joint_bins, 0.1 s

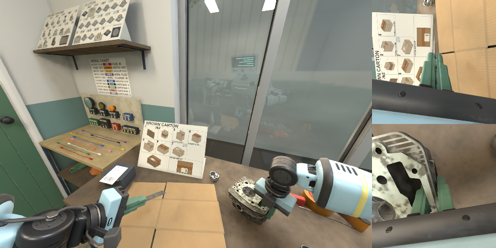R joints 104 66 -89 108 82 -82 -75, 466 -355 73, 0 1 -100, -88 -48 0, 12. L joints 137 50 -127 135 13 -33 -1, 486 94 193, 62 -61 -50, -36 35 -87, 1. Torso joints 409. Base. Head -7 23. Camera 205 -13 571, 91 -12 -39, -13 -99 0

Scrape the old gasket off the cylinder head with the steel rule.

126 128 127 128 126 130 128 0 128 128 128 128 128 128 128 0 128 128 128 128 128 128
